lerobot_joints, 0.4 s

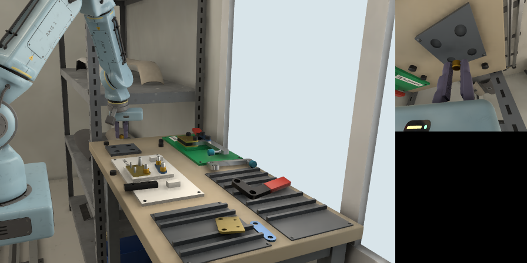R joints -18 31 21 123 -20 24 -33, 416 266 50, 5 16 -99, -97 26 -1, 14. Torso joints 530. Base. Camera 160 -896 352, 41 88 -24, 91 -42 3
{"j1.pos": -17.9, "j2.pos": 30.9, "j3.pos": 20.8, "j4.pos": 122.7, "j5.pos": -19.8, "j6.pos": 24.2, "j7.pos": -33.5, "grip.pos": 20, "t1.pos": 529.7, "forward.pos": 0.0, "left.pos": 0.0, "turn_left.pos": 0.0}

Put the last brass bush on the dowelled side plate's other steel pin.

{"j1.pos": 1.6, "j2.pos": 24.9, "j3.pos": 26.1, "j4.pos": 131.9, "j5.pos": -16.2, "j6.pos": 22.9, "j7.pos": -49.5, "grip.pos": 1, "t1.pos": 529.6, "forward.pos": 0.0, "left.pos": 0.2, "turn_left.pos": 0.0}
